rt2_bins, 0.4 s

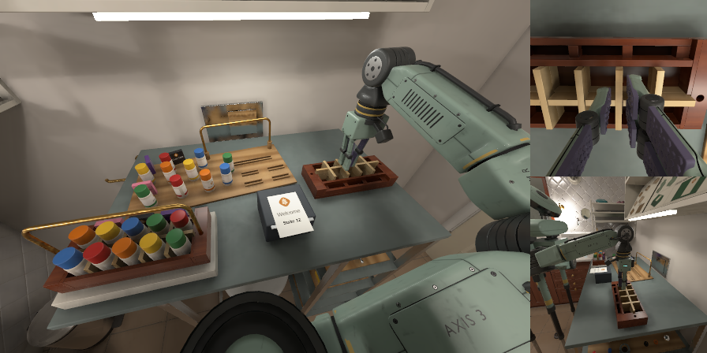R 621 -317 91, 1 -1 -100, -7 100 -1, 15. Base. Head -8 43. Camera 238 -11 420, 72 -10 -68, -13 -99 0

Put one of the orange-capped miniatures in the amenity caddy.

0 131 202 134 128 128 128 172 128 128 128 128 128
